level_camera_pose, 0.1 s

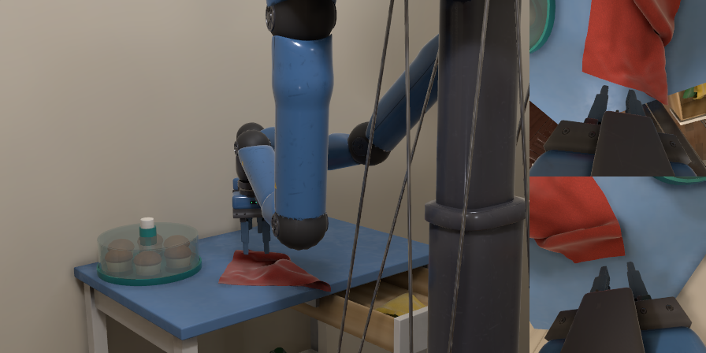R -38 513 1880, 1 100 0, -83 1 56, 34. L -32 497 1647, 1 100 0, 100 -1 2, 34. Base. Camera 1401, -1 20 98, 100 3 0
R490628720501600500417501556034 L492624662501600500600499502034 B500500500

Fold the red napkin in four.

R490631719 L485626666500600501599500487034
